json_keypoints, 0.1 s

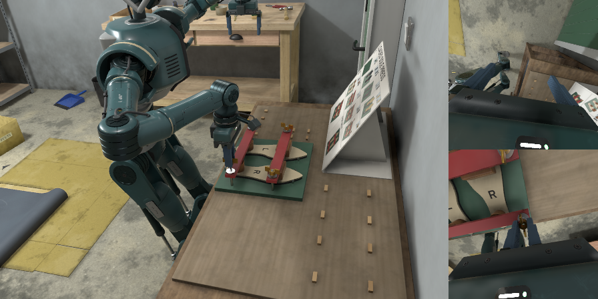R 332 -292 115, 0 0 -100, -13 -99 0, 17. L 306 401 287, -1 1 -100, 99 -12 -1, 110. Base. Camera 507 -1203 730, -17 83 -53, 99 15 -8
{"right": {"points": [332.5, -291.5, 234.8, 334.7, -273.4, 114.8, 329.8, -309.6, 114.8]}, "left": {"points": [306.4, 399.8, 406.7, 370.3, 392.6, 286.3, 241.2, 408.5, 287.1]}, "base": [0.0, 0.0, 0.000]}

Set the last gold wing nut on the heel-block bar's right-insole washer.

{"right": {"points": [332.6, -291.5, 230.8, 334.1, -277.4, 110.8, 330.4, -305.6, 110.8]}, "base": [0.0, -0.1, 0.000]}
